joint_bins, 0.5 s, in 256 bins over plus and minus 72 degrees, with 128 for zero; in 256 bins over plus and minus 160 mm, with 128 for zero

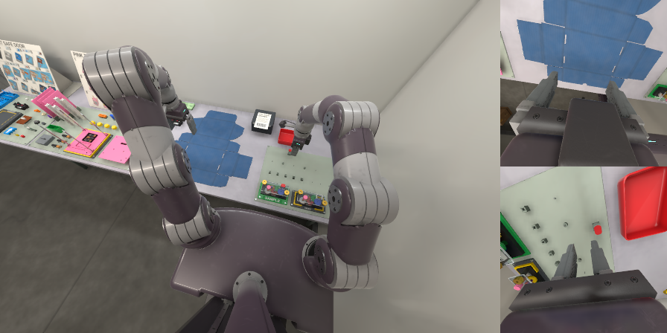R joints -14 40 21 75 0 44 109, 515 -78 85, -2 0 -100, 99 -10 -2, 29. L joints 33 29 2 97 0 52 -33, 417 417 212, 0 0 -100, 0 -100 0, 94. Torso joints 696. Base. Camera 7 18 751, 48 12 -87, 24 -97 0

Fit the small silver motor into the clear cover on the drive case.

128 143 123 113 129 133 121 79 128 128 128 128 128 128 128 255 128 128 128 128
